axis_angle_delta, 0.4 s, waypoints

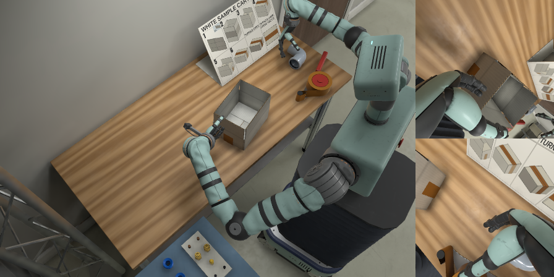R 468 -349 165, -72 44 -54, 63 8 -77, 80, tips 13 -7 104, 18 85 105, 3 85 105. L 487 155 222, 1 -100 1, -9 1 100, 66, tips 13 0 104, 18 -79 105, 3 -78 106. Base. Camera 59 761 1419, 31 -38 -87, -81 -58 -4

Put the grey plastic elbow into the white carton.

right position: -0.4 -5.1 -0.9; rotation: -0.21 -0.53 0.82 24.3; gripper: 8.0; thumb: 0.0 0.0 0.0; index: 0.0 0.0 0.0; middle: 0.0 0.0 0.0
left position: 0.0 0.0 0.0; gripper: 6.6; thumb: -0.1 0.1 0.1; middle: 0.0 0.0 0.0
base: 0.0 0.0 0.0
